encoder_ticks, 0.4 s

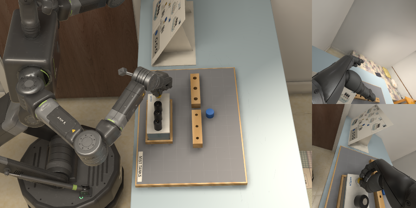R joints 94 51 -77 107 94 -63 -6, 492 -126 116, 0 1 -100, 47 88 1, 1, tips 15 37 124, 24 56 124, 6 50 123, -10 40 64, -21 39 58. L joints 75 35 -5 97 73 -82 77, 572 215 416, 20 -95 -24, -97 -22 5, 96, tips 15 12 123, 21 -106 124, 4 -106 125, -13 -107 122, -28 -104 102. Torso joints 194. Base. Camera 559 -1422 1637, -4 63 -77, 100 -2 -7
3121,2623,1176,3271,3120,1329,1980,1,15,37,124,24,56,124,6,50,123,-10,40,64,-21,39,58,2902,2445,1993,3147,2876,1113,2923,96,15,12,123,21,-106,124,4,-106,125,-13,-107,122,-28,-104,102,194,0,0,2048

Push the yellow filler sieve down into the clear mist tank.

3100,2624,1166,3272,3104,1344,1976,0,16,48,121,23,53,124,6,50,123,-10,40,61,-21,39,55,2906,2444,1991,3143,2875,1113,2921,96,15,12,123,21,-106,124,4,-106,125,-13,-107,122,-28,-104,102,193,0,0,2048
